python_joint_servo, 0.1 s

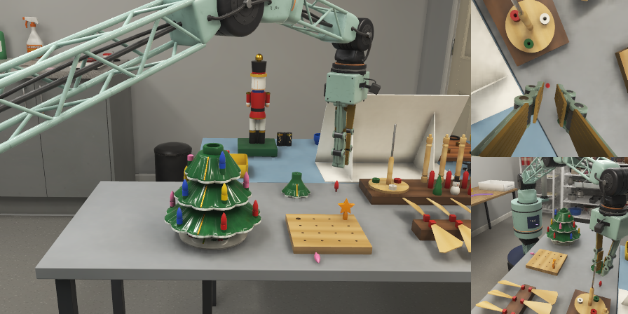R joints 9 66 38 0 77 77, 1090 -171 106, -2 0 -100, -100 -6 2, 25. Torso joints 15. Base. Camera -134 -677 513, 78 55 -30, 58 -81 1
arm.servo_j([0.159, 1.153, 0.665, -0.004, 1.340, 1.352])
arm.gripper.move(0.025)
torso.move(0.015)
base.move(0.000, 0.000, 0.000)

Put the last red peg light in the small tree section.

arm.servo_j([0.159, 1.148, 0.701, -0.004, 1.293, 1.352])
